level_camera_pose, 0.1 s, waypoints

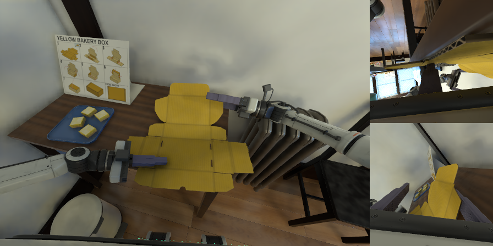R 108 364 452, -94 3 34, 24 75 61, 120. L -79 470 228, 93 34 15, -15 -1 99, 0. Base. Head 3 49. Camera 1268, 0 75 66, 100 0 0
R527591363406503534524575561120 L480618307593534515485499599000 B500500500 E500500

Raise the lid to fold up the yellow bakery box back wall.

R524591360407503535525576560120 L479622307591539515484500599000 E501500
